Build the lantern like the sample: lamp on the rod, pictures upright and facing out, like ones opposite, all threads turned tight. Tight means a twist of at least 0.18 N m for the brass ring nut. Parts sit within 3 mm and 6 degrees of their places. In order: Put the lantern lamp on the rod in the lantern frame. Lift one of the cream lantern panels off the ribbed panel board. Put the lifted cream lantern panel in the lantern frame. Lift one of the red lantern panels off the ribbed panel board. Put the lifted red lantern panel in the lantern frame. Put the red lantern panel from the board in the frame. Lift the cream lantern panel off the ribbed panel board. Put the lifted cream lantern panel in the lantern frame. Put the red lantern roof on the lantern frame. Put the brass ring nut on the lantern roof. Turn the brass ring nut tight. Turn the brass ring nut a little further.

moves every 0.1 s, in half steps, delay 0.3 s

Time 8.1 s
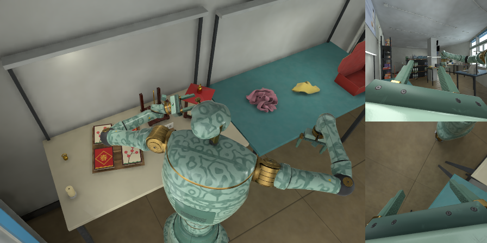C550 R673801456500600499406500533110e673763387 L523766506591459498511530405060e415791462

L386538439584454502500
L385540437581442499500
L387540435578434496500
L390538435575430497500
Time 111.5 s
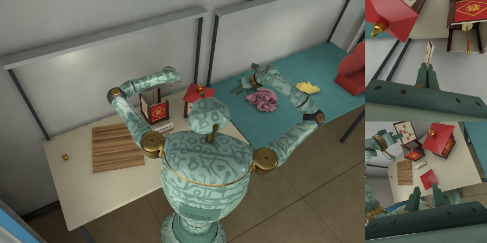C550 R573749503446580525582545535030e656739456 L493784566507579562401513494003e429746492

L466498510450472495500
L470496509454474496500
L478496506467480497500
L488496504481488499500
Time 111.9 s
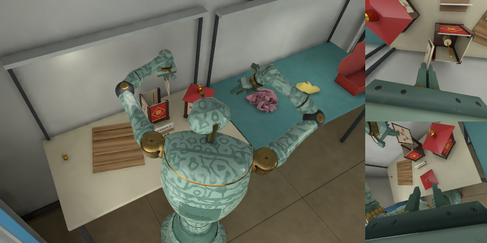C550 R573749503446580525582545535030e656739456 L485784569499597523406507466003e444740499

L491498501492494499500
hold
hold
hold
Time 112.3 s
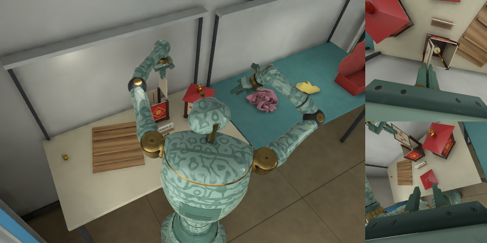C550 R573749503446580524582545535030e656739456 L481783570500600501411501454003e454740503

hold
hold
L500506500
L501512503
L500520504
